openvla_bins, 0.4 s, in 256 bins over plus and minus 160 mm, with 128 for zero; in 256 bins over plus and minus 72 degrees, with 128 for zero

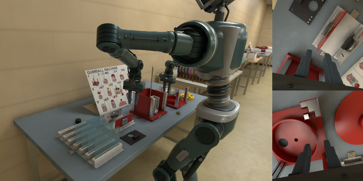R 239 2 1397, -7 94 34, -77 -26 58, 28. L -18 64 980, -8 93 35, -94 -19 29, 26. Base. Camera 1255, 6 -94 -33

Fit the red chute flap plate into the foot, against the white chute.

128 128 128 128 128 128 64 84 157 104 125 155 135 60 128 128 128
